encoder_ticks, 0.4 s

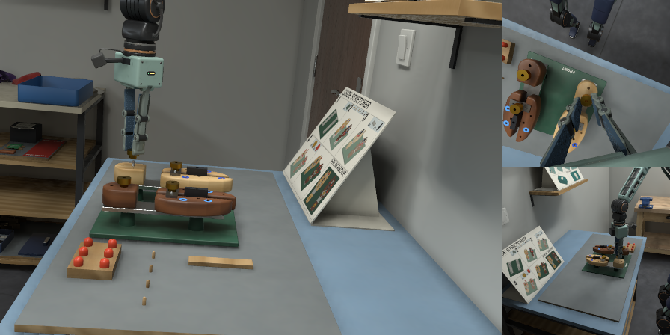R joints 15 37 49 117 -40 44 -158, 413 183 947, -1 1 -100, -61 80 1, 25. Torso joints 414. Base. Camera 546 -1031 1229, 9 96 -25, 99 -7 10
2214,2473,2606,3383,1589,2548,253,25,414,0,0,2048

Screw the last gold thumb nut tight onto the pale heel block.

2207,2473,2598,3386,1580,2541,261,13,414,0,0,2048
